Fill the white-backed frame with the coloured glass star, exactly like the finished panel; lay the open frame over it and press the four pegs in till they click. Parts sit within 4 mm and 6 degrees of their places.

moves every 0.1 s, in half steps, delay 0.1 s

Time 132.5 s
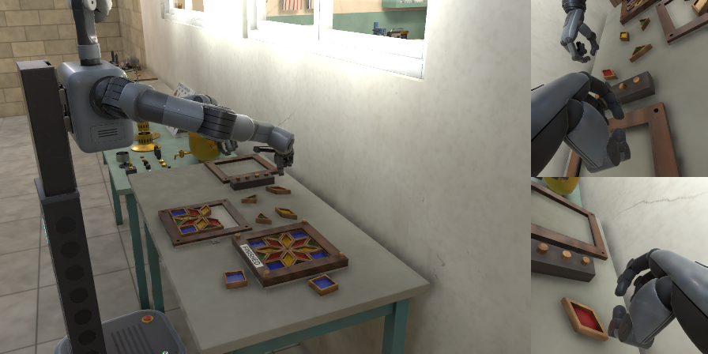C522 R515659665504598521517479596004t517532608i525561609m506543575r487540567e465584563 L461656712505600495431507572004t517468607i525440609m506456575r487460566e355615743

B500500488
R500498506
L497500503
hold
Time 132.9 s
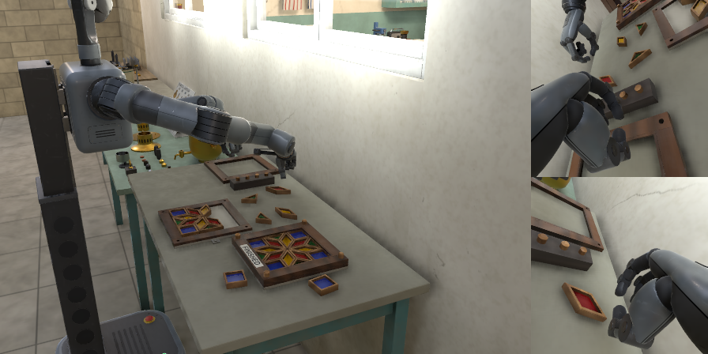C522 R516659662504598521519479596004t517532608i525561609m506543575r487540567e464584561 L462656711505600495433507574004t517468607i525440609m506456575r487460566e357615743

hold
hold
R510506472499500499500 L508502476499498499500
R519512443 L517504453497496497500
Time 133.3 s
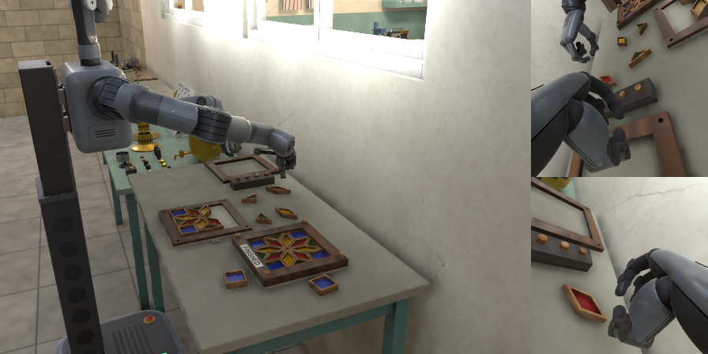C522 R517659661504598520519479596004t517532608i525561609m506543575r487540567e464584561 L463657709506600495432508573004t517468607i525440609m506456575r487460566e358615742

R524518409500504497500 L530506425497494497500
R524522385499510496500 L538508404496492496500
R514524375499520499500e467478433 L540508395495490494500
R500522380499528501500 L537510397495490494500
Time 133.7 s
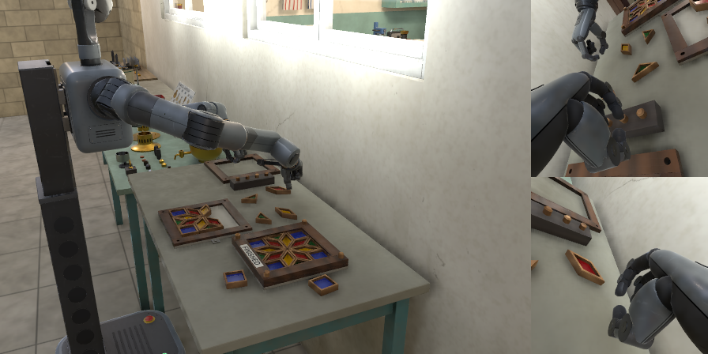C522 R521663641508598519524479595004t517532608i525561609m506543575r487540567e460584552 L469658693508599492429511570004t517468607i525440609m506456575r487460566e363619738

R491518412499526501500 L530508420498494494500
R486514443499522501500 L522504443498496494500
R488512460501520501500 L518504454496496496500
R487512464501520501500 L517506456497496497500
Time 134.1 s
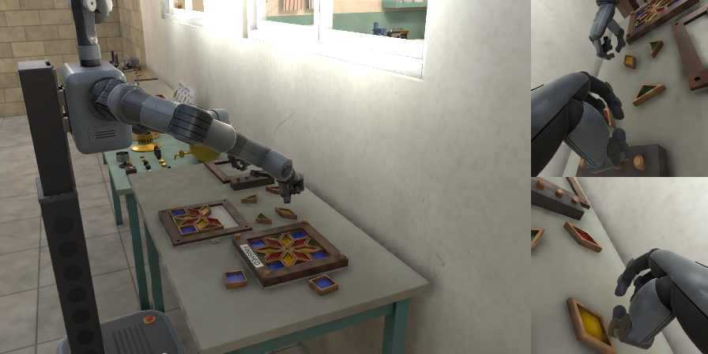C522 R519667623511598517543480588004t517532608i525561609m506543575r487540567e453576540 L476660676512599490426516566004t517468607i525440609m506456575r487460566e371626729

R485518465501518501500 L522508446497494497500
R485528468503518503500 L527514425496494496500
R489530472501514501500 L529522418496494496500
R497518484 L524532433496494496500
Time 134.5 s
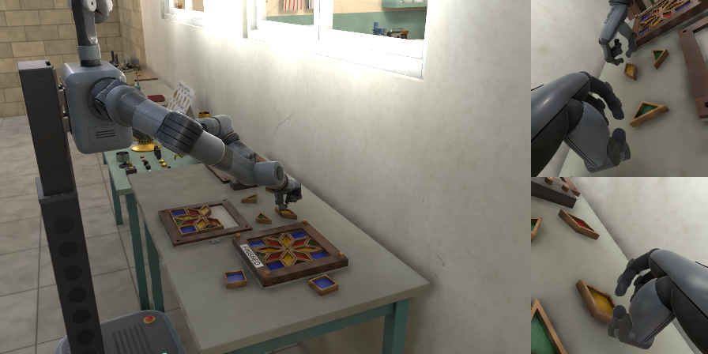C522 R516672616511598517554480582004t517532608i525561609m506543575r487540567e446584534 L482663661515598488424519562004t517468607i525440609m506456575r487460566e376629719

R502504496501502499500 L518540457
R501500504 L508544479499498499500
L502536490
L499520496
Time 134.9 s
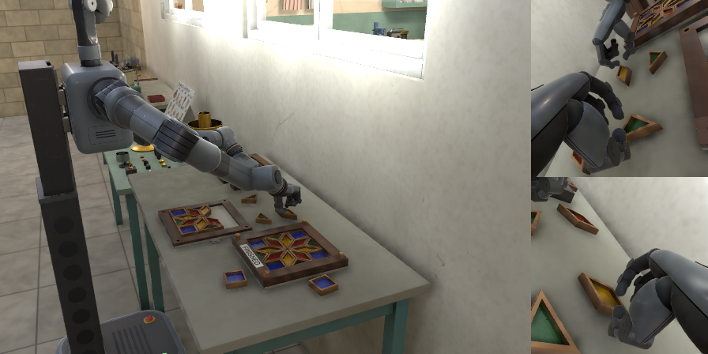C522 R516673616511598517554479581004t517532608i525561609m506543575r487540567e445585533 L484671655516598487423521561004t517468607i525440609m506456575r487460566e378632713

hold
hold
hold
hold
L501514501
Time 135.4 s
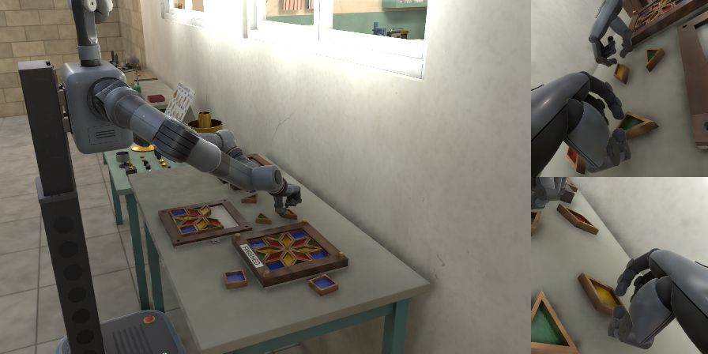C522 R517673616511598517554479581004t517532608i525561609m506543575r487540567e445585533 L484672655516598487423521561004t517468607i525440609m506456575r487460566e377632713

L503528503499498499500
L501530501
L500524500t501497500i500502500
L500514500t500495500i499505500
